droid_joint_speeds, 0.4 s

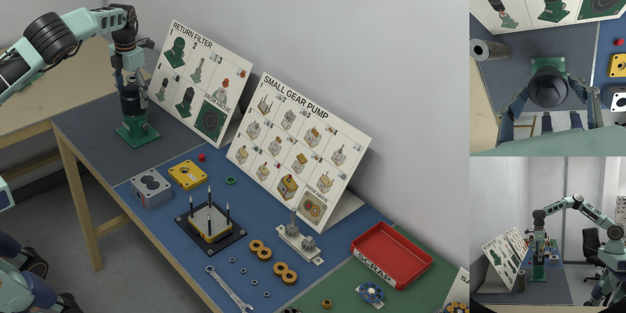R joints 34 52 63 88 -47 70 -152, 575 48 153, 0 2 -100, 14 -99 -2, 97. Torso joints 396. Base. Camera -114 -1197 1080, 51 56 -65, 74 -67 0

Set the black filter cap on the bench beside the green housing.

[0.00, 0.00, 0.00, 0.00, 0.00, 0.00, 0.01, 0.59, 0.000, 0.000, 0.000, 0.000]
